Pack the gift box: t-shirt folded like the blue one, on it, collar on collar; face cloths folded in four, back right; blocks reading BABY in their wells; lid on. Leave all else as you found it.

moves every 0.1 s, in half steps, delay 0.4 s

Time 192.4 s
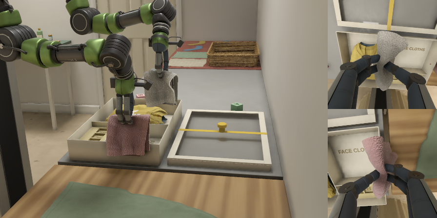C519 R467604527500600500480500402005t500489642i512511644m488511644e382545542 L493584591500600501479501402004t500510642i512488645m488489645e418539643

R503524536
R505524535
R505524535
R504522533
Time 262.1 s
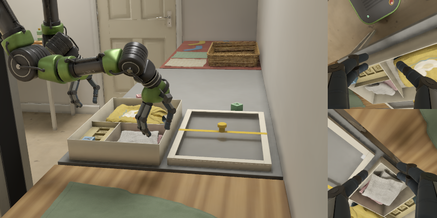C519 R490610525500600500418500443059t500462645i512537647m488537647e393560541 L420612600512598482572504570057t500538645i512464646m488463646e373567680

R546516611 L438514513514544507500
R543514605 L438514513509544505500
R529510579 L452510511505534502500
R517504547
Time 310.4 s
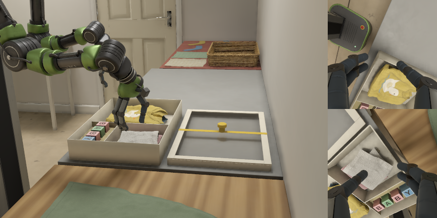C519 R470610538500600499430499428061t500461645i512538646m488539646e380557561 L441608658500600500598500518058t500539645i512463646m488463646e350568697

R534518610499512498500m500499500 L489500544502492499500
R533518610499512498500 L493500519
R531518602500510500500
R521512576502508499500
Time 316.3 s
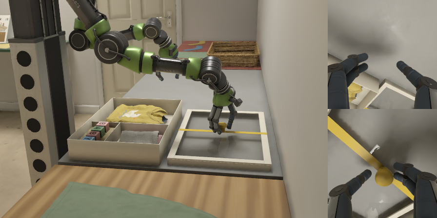C519 R549632574500600500422500438045t500468646i512531646m488530647e451555574 L502608678500600500596500529059t500539645i512463646m488463646e402565696

Rt500506499i500495499m500495499
Rt500495502i500501501m500502501
Rt500496501
hold
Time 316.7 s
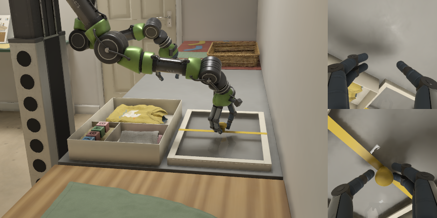C519 R548632574500600500422500438034t500475644i512527646m488526646e451555574 L502608678500600500596500529059t500539645i512463646m488463646e402565696

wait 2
Rt500504500i500497500m500496500
Rt500512500i500489500m500488500
Ri500489500m500488500
Rt500505500i500496500m500496500
Rt500503498i500498499m500497498
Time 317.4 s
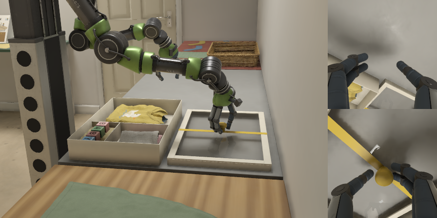C519 R548632574500600500422500438035t500473645i512525646m488525647e451555574 L502608678500600500596500529059t500539645i512463646m488463646e402565696

Rt500510495i500494497m500492496
Rt500516492i500489495m500487494
Rm500486495
Rt500515494i500490497m500485495
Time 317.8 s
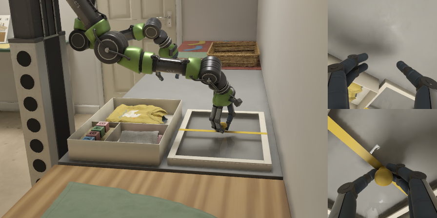C519 R548632574500600500422500438017t500483646i512516646m488517647e451555574 L502608678500600500596500529059t500539645i512463646m488463646e402565696

Rt500512496i500493498m500487496
Rt500510497i500494499m500489497
Rt500510496i500494498
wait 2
R498492501
R498486501
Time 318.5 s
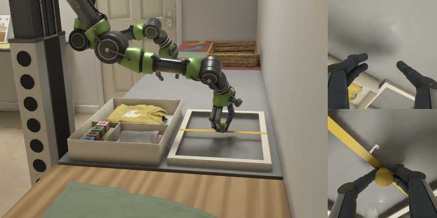C519 R548632574500600500422500438012t500485644i512513645m488516646e451555574 L502608678500600500596500529059t500539645i512463646m488463646e402565696

R498480501
R498476501
R497464499
R497454499
R497440499t500511496i500492497m500487495
R498436501t500513495i500490496m500485494
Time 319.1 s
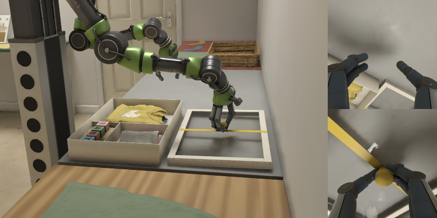C519 R548631574500600500421500438012t500485644i512513645m488517646e451556574 L502608678500600500596500529059t500539645i512463646m488463646e402565696

R498440501t500514493i500489495m500484493
R496446502t500515493i500488495m500483493
R494450501t500516493i500487495m500482493
R494450501
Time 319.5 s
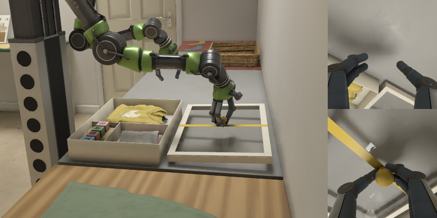C519 R548625574500600500422500438012t500486644i512514645m488517646e449556575 L502608678500600500596500529059t500539645i512463646m488463646e402565696

R494452501
R494454501
R496466500
hold
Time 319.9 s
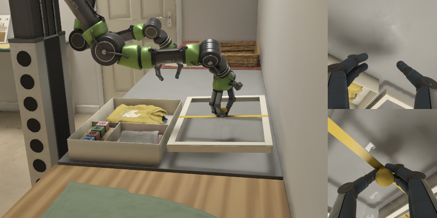C519 R548616574500600500422500438011t500486643i512513645m488516646e448557575 L502608678500600500596500529059t500539645i512463646m488463646e402565696

hold
R498494501
hold
hold
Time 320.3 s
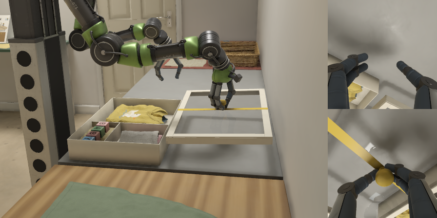C519 R548610574500600500422500438011t500486643i512513645m488516646e448557575 L502608678500600500596500529059t500539645i512463646m488463646e402565696

hold
hold
R496498502
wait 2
R494496501499500503500t500515494i500487494
R490494502498500505500
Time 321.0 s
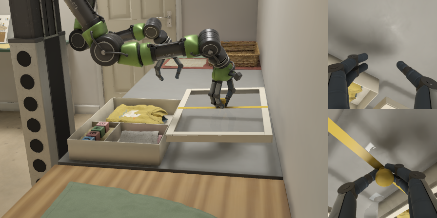C519 R547609574500600500422500438011t500486643i512513645m488516646e448557575 L502608678500600500596500529059t500539645i512463646m488463646e402565696

R486492502497500508500
R482492504498500510500
R468492506
R453494508
R441496509
R434496510
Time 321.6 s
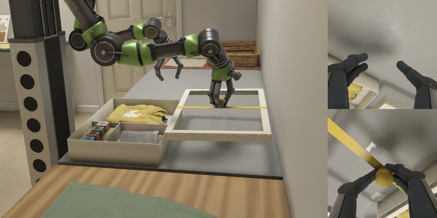C519 R546608575498600499422498438011t500486644i512513645m488516646e448557575 L502608678500600500596500529059t500539645i512463646m488463646e402565696

R422496511
R410496515
R399498515
R396498517
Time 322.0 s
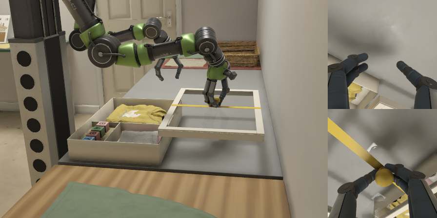C519 R541608576495600499422495438011t500486644i512513645m488516646e444559576 L502608678500600500596500529059t500539645i512463646m488463646e402565696

R393498516
R393498516
R391498516
R391498516
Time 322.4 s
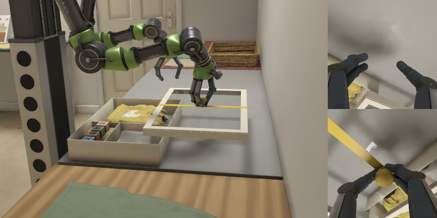C519 R528608578495600499422495438011t500486644i512513645m488516646e432564577 L502608678500600500596500529059t500539645i512463646m488463646e402565696

R391500516
R393500516
R394500517
R394498517
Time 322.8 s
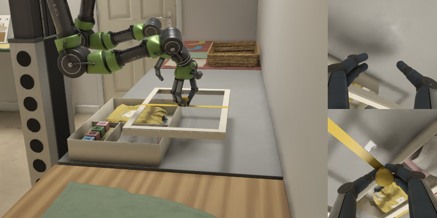C519 R512608580495600499422495438011t500486644i512513645m488516646e416568579 L501608678500600500596500529059t500539645i512463646m488463646e402565695

R394498517
R395498515
R405500514
R415502512
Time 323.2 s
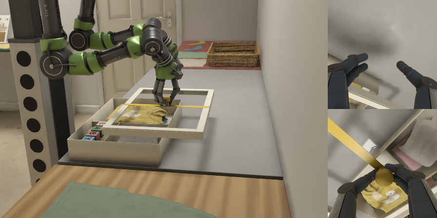C519 R495608583495600499422495438011t500486644i512513645m488516646e400569581 L502608678500600500596500529059t500539645i512463646m488463646e402565695

R426504512t500514495i500487494
R434504510
R449506508
R465508505
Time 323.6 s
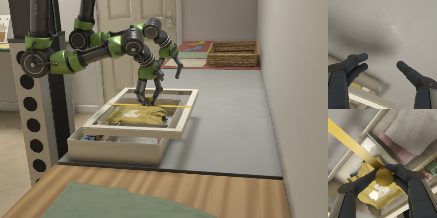C519 R479608585495600499422495438011t500486644i512513645m488516646e384567583 L502608678500600500596500529059t500539645i512463646m488463646e402565695

R476508504
R482508504
R487506501
hold
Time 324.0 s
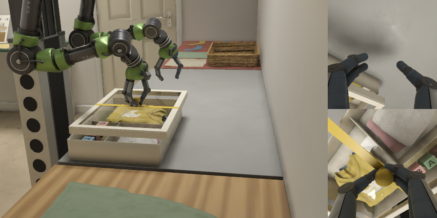C519 R469609587495600499422495438011t500486644i512513645m488516646e373564583 L501608678500600500596500529059t500539645i512463646m488463646e402565695

hold
hold
R498498501
hold
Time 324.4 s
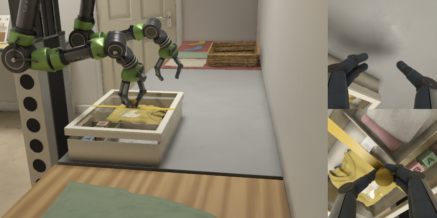C519 R466610587495600499422495438011t500486644i512513645m488516646e369563583 L501608678500600500596500529059t500539645i512463646m488463646e402565695

hold
R498500501
R498504501502500499500
R498506501
R498506501
R498508501501500497500
R498510501
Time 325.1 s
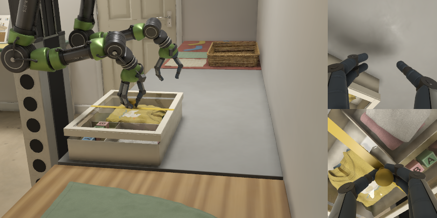C519 R465611587495600499422495438011t500486644i512513645m488516646e369563583 L501608678500600500596500529059t500539645i512463646m488463646e402565695

R498510501
R500512500
R500512500
R500512500
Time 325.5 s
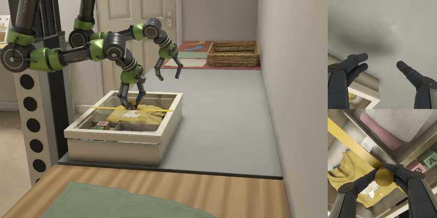C519 R465612587495600500422496438011t500486644i512513645m488516646e369563584 L501608678500600500596500529059t500539645i512463646m488463646e402565695

R500510500
R498510501
R498510501
R498512501
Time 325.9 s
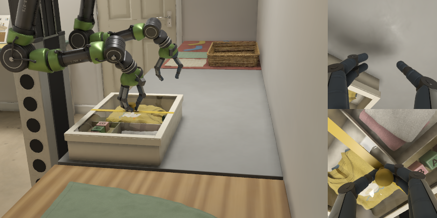C519 R465614587496600500422497438011t500486644i512513645m488516646e368562584 L501608678500600500596500529059t500539645i512463646m488463646e402565695

R498512501
R498510501
R500506500
hold
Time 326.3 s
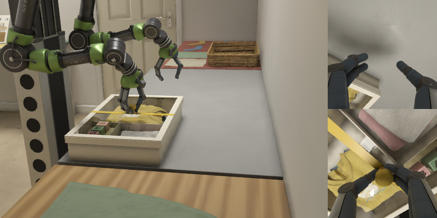C519 R465616587496600500422497438011t500486644i512513645m488516646e368562584 L501608678500600500596500529059t500539645i512463646m488463646e402565695

hold
hold
hold
hold
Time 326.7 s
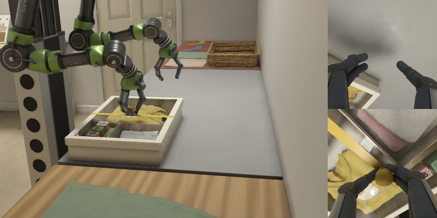C519 R465618588496600500422497438011t500486644i512513645m488516646e368562584 L501608678500600500596500529059t500539645i512463646m488463646e402565695

R498500501
R498502501
hold
R497502499
R497502499
R497504499t500514495i500486493m500482492
R498506501
hold
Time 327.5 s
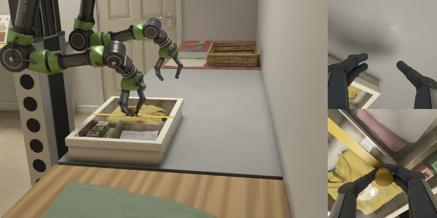C519 R465619587496600500422497438011t500486644i512513645m488516646e368562584 L501608678500600500596500529059t500539645i512463646m488463646e402565695

hold
L500500500
R497506499
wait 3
Rt500512496i500488494m500483493
Rt500508497i500491496m500488495
R499502498t500503499i500497499m500496499
Rt500499500i500501500m500501500
Rt500498500i500502500m500502500
Rt500498500i500502500m500502500
R498502501
Rt500495501i500504500m500504500
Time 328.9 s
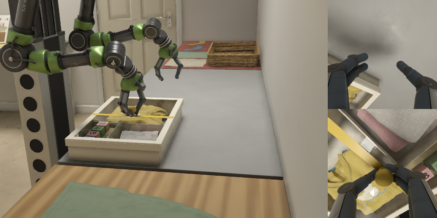C519 R465619588496600500422497438012t500486644i512513644m488516646e368562584 L501608678500600500596500529059t500539645i512463646m488463646e402565695

Rt500495501
Rt500494501
Ri500501500m500501500
Rt500492501i500504500m500503500
Rt500490502i500505501m500503500
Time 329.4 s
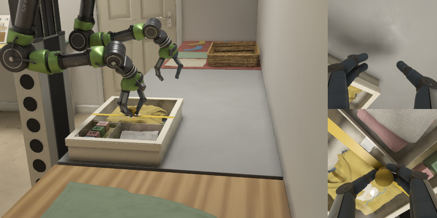C519 R465619587496600500422497438019t500483644i512517645m488520646e368562584 L501608678500600500596500529059t500539645i512463646m488463646e402565695

Rt500489502i500505501m500503500
Rt500490502i500504501
Rt500488501i500505501m500504500
Rt500489501i500505501
Rt500488501i500506500m500505500
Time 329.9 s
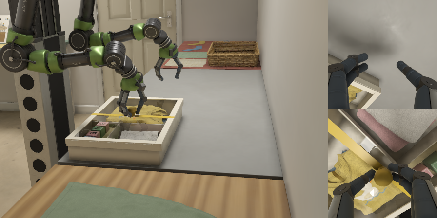C519 R465619587496600500422497438028t500477644i512521645m488524646e368562584 L501608678500600500596500529059t500539645i512463646m488463646e402565695

Rt500490501i500505500
R500502500t500489501i500506500m500505500
R500494500
R500486500t500491500i500505500m500505500
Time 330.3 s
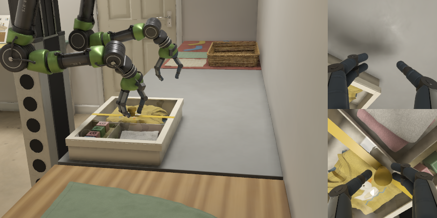C519 R465618587496600500422497438041t500469645i512526646m488527646e368562584 L501608678500600500596500529059t500539645i512463646m488463646e402565695

R500478500t500494500
R500470500t500501500i500505500m500505500
R503462497499500498500t500504500m500504500
R506456493500500496500t500502500i500505500m500505500
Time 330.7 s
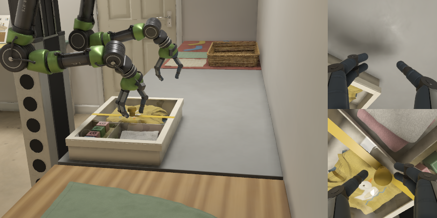C519 R465618587496600500422497438055t500460646i512533646m488532646e368562584 L501608678500600500596500529059t500539645i512463646m488463646e402565695

R511450491501500493500t500501500m500504500
R513450485t500497500i500505500m500506500 L501498502t500503500i500497500m500497500
R523454459500502496500 L506494508
R532460431501504497500t500497500i500504500m500504500 L512488517t500504500i500496500m500496500
